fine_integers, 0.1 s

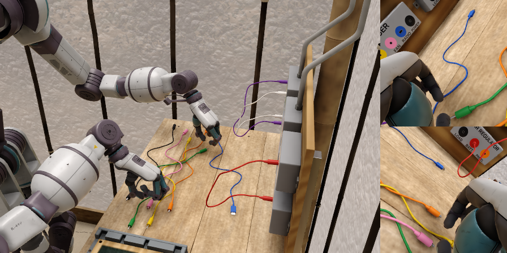R 457 -142 42, 4 -16 -99, 97 -24 7, 11, tips 24 36 133, 26 81 135, 8 54 93. L 655 196 39, 12 3 -99, -71 70 -6, 11, tips 24 -36 133, 26 -81 135, 9 -54 93. Base. Camera 602 -1046 872, -1 85 -52, 100 2 0
45690,-14192,4235,23642,18388,-1013,1100,2430,3605,13328,2620,8066,13504,822,5424,9300,65453,19575,3865,-11682,27861,-256,1083,2427,-3633,13345,2615,-8086,13545,865,-5424,9258,0,0,0

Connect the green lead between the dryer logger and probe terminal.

45685,-14230,4298,23639,18384,-994,1112,2410,3553,13336,2639,8095,13493,822,5430,9316,65811,19888,4443,-11676,27844,-245,1129,2464,-3593,13311,2557,-8120,13571,866,-5448,9233,-14,5,0
